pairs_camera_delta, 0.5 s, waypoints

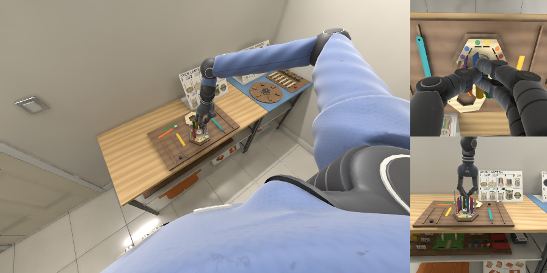R -7 -86 916, -8 55 83, -84 41 -35, 0, tips 0 -6 175, 15 5 177, -15 7 178. Base. Head -20 55. Camera 898, 0 -57 -82

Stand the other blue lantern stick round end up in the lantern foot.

position x=+13 y=+0 z=+15 rotation rx=+0.2 ry=-11.3 rz=-15.6 thumb thumb_x=+0 thumb_y=+8 thumb_z=-4 index index_x=+0 index_y=-6 index_z=-3 middle middle_x=+0 middle_y=-9 middle_z=-4 | base forward=+0 left=+0 turn_left=+0.0 | head pan=+0.1 tilt=+0.0
